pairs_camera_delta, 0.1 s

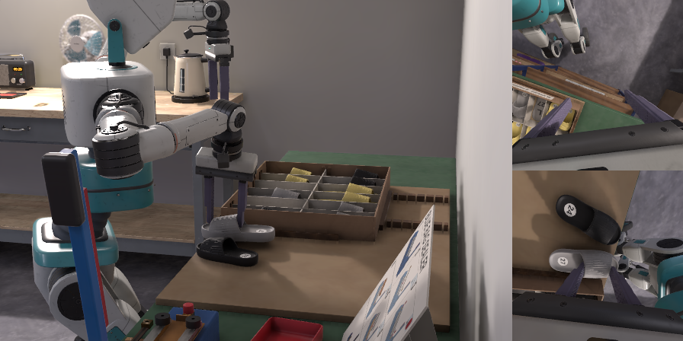R -70 110 1751, -4 87 48, -98 -13 16, 60. L -111 -214 2291, 1 97 26, -28 -24 93, 128. Base. Camera 626, -1 -97 -26

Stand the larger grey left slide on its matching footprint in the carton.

R: position x=+0 y=-41 z=-9 rotation rx=+0.0 ry=-0.5 rz=-0.1 grip=-5 | L: position x=+0 y=+0 z=+0 | base forward=+0 left=+0 turn_left=+0.0
